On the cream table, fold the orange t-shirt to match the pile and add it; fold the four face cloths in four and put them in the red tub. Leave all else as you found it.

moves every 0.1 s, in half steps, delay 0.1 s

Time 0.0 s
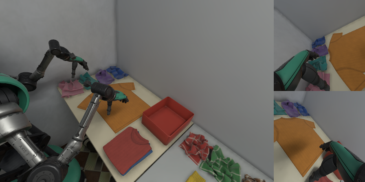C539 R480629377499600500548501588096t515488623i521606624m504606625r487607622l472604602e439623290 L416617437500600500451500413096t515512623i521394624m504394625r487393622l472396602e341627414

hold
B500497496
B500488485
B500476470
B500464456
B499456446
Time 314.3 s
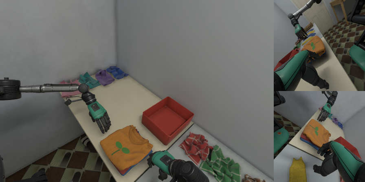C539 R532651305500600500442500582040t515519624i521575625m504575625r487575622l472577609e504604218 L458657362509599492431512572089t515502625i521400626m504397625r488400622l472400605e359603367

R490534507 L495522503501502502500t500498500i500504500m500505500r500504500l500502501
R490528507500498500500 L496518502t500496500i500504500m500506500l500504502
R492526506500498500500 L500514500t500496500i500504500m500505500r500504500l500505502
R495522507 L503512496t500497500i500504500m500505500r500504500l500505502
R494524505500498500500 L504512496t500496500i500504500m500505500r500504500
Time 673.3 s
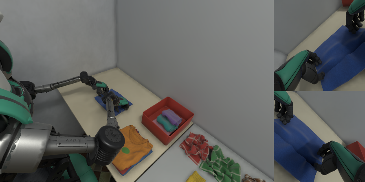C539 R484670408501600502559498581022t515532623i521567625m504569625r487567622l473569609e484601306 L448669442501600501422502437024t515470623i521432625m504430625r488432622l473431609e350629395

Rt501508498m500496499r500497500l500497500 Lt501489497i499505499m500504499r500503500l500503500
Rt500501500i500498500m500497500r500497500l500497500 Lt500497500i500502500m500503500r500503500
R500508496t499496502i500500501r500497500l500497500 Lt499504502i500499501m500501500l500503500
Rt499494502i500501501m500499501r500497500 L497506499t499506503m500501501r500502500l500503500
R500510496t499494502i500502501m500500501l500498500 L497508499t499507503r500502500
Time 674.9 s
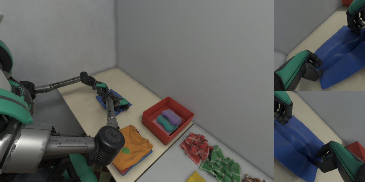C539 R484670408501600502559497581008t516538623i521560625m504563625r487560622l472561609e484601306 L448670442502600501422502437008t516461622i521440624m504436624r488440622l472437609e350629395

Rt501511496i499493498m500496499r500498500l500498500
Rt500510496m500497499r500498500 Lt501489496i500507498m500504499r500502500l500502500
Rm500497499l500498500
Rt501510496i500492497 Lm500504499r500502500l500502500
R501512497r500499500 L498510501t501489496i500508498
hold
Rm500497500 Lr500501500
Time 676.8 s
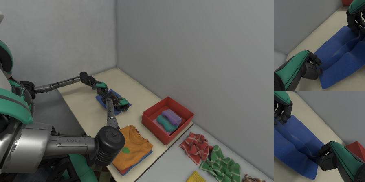C539 R484668408501600502559498581001t516543622i521559625m504559624r487556622l472557609e485600305 L448668442501600501422502438002t516458622i520441625m504442624r487444622l472442609e349628395

R502434499502500499500m500497499 L501434502503502496500
R502432499503500496500t501512495i500490497r500499500l500499500 L501432502
R504436500503500496500e517474494 L504436503503500496500
R508438503504500496500t501513495m501497499e517474494 L505438506504502496500
R511438504507502496500r500499500e515476495 L511438508505502493500
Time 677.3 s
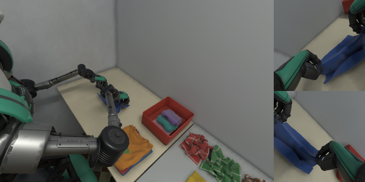C539 R485653408504600504558494581001t516542622i521558625m504558624r487554622l472556609e489594303 L448653443504600503421506438002t516458622i520441625m504442624r487444622l472442609e350627399

R510436506509502496500 L514436511507502492500
R515440508510504493500l500499500 L519438511508502489500
R516446510511504490500 L520446513508504489500
R517458512513504489500 L523458515509504487500
R520470513514504488500 L527470518511504486500
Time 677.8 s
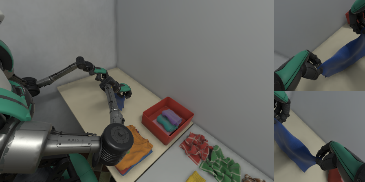C539 R489638410510599513560484578000t516543622i521559625m504558625r487554622l472555609e491591302 L453638446513599510421516441001t516458622i520441625m504442624r487444622l472442609e353625402

R528482515516504488500 L534480523512506483500
R532486520518504487500 L538486528513506482500
R538490523519506484500 L543490532514506479500
R540492527521506483500i499489496 L546492533516506479500
R538496526519504484500m500496498e495506507 L543496532514504479500
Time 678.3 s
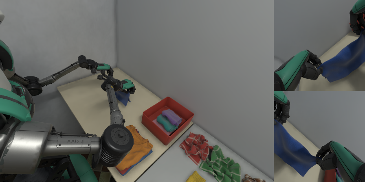C539 R497633416522594526560466572000t516543622i521559626m504558625r487554622l472555609e490593301 L463633454528594519422534448001t516457622i520440625m504442624r487444622l472442609e356625403

R535500525517502485500 L538500528513502480500
R531506522515500486500 L535506525511500481500
R530514521514500488500 L531512522512500483500i500509497
R528518520514500488500 L529518522510500484500
R525520519513500489500 L525520519509500487500
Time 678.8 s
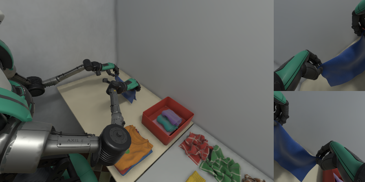C539 R506634422533586538556449565000t516543622i521559626m504558625r487554622l472555609e488596303 L473634461543586528428551453001t516457622i520440625m504442624r487444622l472442609e360625402

R521518514509500491500 L519518515508500489500
R514512511506500495500 L512512510505500493500
R507504505505500497500 L507506505
L503502501501500497500
L500500500
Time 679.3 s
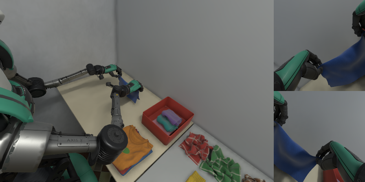C539 R510637426538582544553442562000t516543622i521559626m504558625r487554622l472555609e486598305 L477637464548582532431558455001t516457622i521440625m504442624r487444622l472442609e362625401

hold
R499500498
hold
hold
R500500500 L498498501
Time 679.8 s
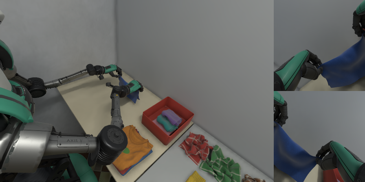C539 R510637425538581544553442562000t516544622i521559626m504558625r487554622l472555609e486598305 L477637464549581532432558456001t516457622i521440625m504442624r487444622l472442609e362626401

hold
hold
hold
hold
hold
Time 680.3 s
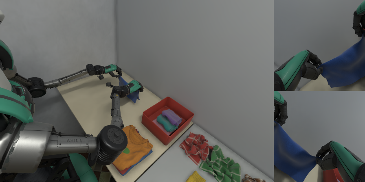C539 R510638425538582544553442562000t516544622i521559626m504558625r487554622l472555609e486598305 L477637464549581532432558456001t516457622i521440625m504442624r487444622l472442609e361625401

R491504491 L491506491
R445538452e499522462 L446540449
R391576407498500501500e489542429 L393578401499500503500
R356598377496500504500e480554416 L359598369495500507500
R355590375492500506500e472548422 L357588370494500510500
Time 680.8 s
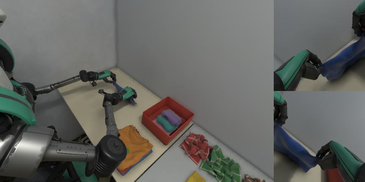C539 R493650410537582543554443562000t516543622i521559626m504558625r487554622l472555609e484605293 L459650448547583531431556455001t516457622i521440625m504442624r487444622l472442609e343631386

R384574397490500507500e476536443 L384574397493500513500
R418550429490500507500e483522462 L420550428494500510500
R453534459492500506500 L453532459495500507500
R472520476494500505500 L474520475496500506500
R487508488 L487508488
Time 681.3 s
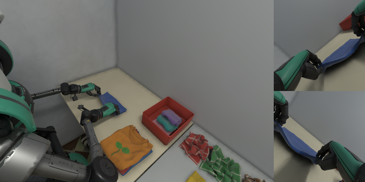C539 R474662393533587537557451566000t516543622i521559626m504558625r487554622l472555609e480611284 L440662431541587527427549452001t516457622i521440625m504442624r487444622l472442609e326628370

hold
L499500498498500501500
hold
hold
hold
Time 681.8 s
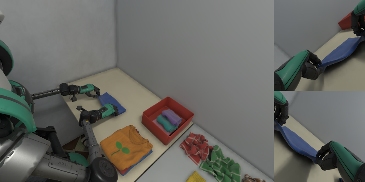C539 R473662393532587537557451566000t516543622i521559626m504558625r487554622l472555609e480611284 L439662430540588527427548452001t516457622i521440625m504442624r487444622l472442609e326628370

hold
R497502499 L499500498
R496504497i499489496 L496504497t501490496
R493506495t500507497i499492497m500498499r500501500l500501500 L494506496502500499500t500494498i500507498m501500500r500499500l500499500
R492504493t499497501i500497499m500501500r500505500l500505500 L493506495t499504501i500501499m500497501r500495500l500495500
R490504494t499489502i500502500m500504501r500508500l500507500 L492504493t499511502i500497500m500495501r500493500l500493500
R492502493499500503500m500502500l500506500 L494502492t499512502m500496501
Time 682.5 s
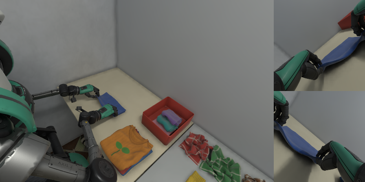C539 R471663392532587537557451566002t516541623i521559626m504559625r487556622l472558609e479612283 L438663430540587527427549452004t516459622i521440625m504441624r487442622l472440609e324628368

R492500493t500487501i500506500m500506500r500507500l500508500 L492500493498502501500t500513502i500494501m500494501r500494500l500494500
R495498494498500501500t500496501i500502500m500502500r500502500l501503500 L492500493t500506501i500497501m500497501r500497500l500497500
R493498495498500501500t500494500i500505500m500506500r500506500l501506500 L493500495497500504500t500505500i500495500m500495500r500495500l500495500
R493498495496500502500t500498500i500502500m500502500r500503500l500503500 L493498495t500501500i500498500m500498500r500497500l500497500
R492496493496500504500t500496500i500505500m500505500r500505500l500505500 L495494494497500504500t500503500i500497500m500497500r500496500l500496500
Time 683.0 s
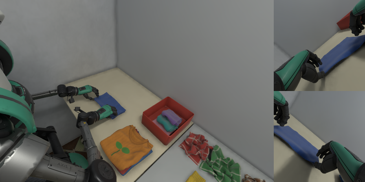C539 R469663390531588536558453567021t515529624i521564625m504565625r487565622l473567609e479612282 L436664428539588526426547452024t515473624i521434625m504434625r487434622l472432609e323627368

R495490494494498505500t500498500i500502500m500502500r500502500l500502500 L493488495496500506500m500498500
R496476496490498507500t500496500i500504500m500504500r500504500l500504500 L494476496492500511500t500503500i500498500m500497500r500498500l500498500
R496464497487496511500t500498500i500502500m500501500r500502500l500502500e521478501 L494466496491500513500
R496462497489496510500t500497500i500503500m500503500r500503500l500503500e521476503 L496464497491500513500t500501500m500499500
R496470497490496507500t500498500i500502500l500502500 L495470498494500510500t500501500i500498500m500499500r500498500l500498500
